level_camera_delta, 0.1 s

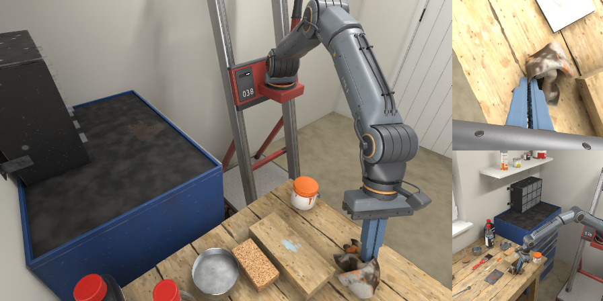R 318 550 308, 3 95 -31, -100 1 -7, 3. Camera 593, -2 61 80, 100 3 0

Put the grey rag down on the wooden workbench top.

R502510499499499500497
